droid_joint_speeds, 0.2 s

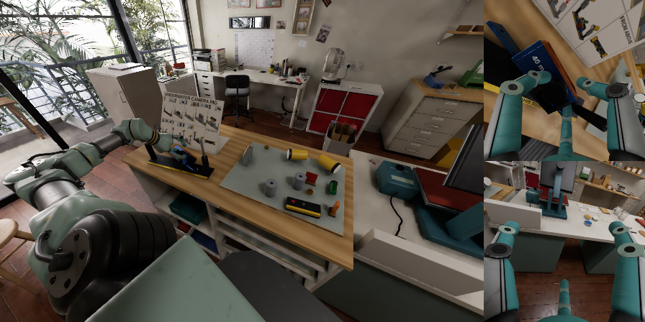R joints 137 53 105 124 47 130 58, 270 -543 204, 95 10 -29, 2 -97 -25, 142, tips 0 -82 147, 71 41 147, -71 41 147. L joints 123 110 -124 84 -101 59 -42, 360 710 104, 62 4 -78, 78 3 62, 54, tips 0 30 146, 34 -12 147, -35 -14 148. Torso joints 413. Base. Head 42 41. Camera 85 56 596, 56 50 -66, 67 -75 0

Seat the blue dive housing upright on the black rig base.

[-0.01, -0.01, 0.01, 0.00, 0.01, 0.00, 0.00, 0.00, 0.000, 0.000, 0.000, 0.000, 0.000, 0.000, 0.000, 0.000, 0.000, 0.15, 0.42, 0.02, 0.16, 0.19, -0.31, -0.28, 0.72, 0.000, 0.000, 0.000, -0.011, -0.009, -0.003, 0.017, -0.005, -0.007, 0.000, 0.000, 0.000, 0.00, 0.00, 0.00]
